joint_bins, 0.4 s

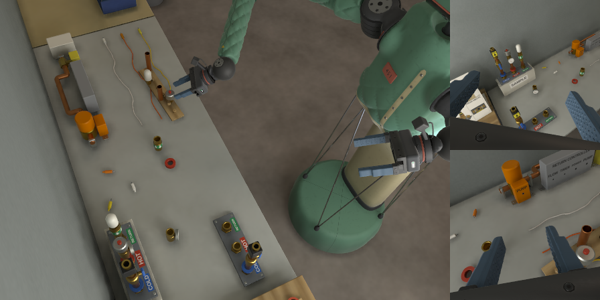R joints 65 70 -85 120 12 -66 -90, 779 -438 220, 82 -26 -52, -31 -95 0, 53. L joints 4 109 24 144 -108 37 33, 567 258 661, 82 -42 -38, -55 -75 -38, 110. Torso joints 778. Base. Camera 1135 554 1523, -27 -44 -86, -90 43 6

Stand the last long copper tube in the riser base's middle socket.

122 149 130 108 130 162 126 122 128 128 128 128 128 128 128 255 128 128 128 128
